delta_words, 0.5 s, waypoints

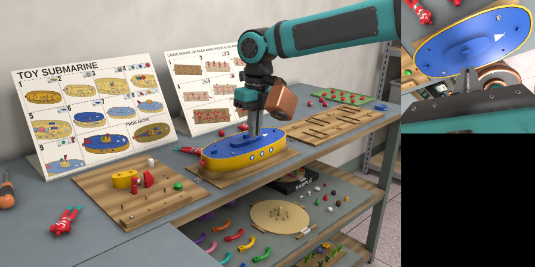R 142 359 897, 0 100 -1, 86 0 51, 7. Base. Camera 460, 0 38 93, 100 1 0

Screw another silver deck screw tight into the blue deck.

R right 70 down 7 away 63 tipaway 0 close 7 B500500500
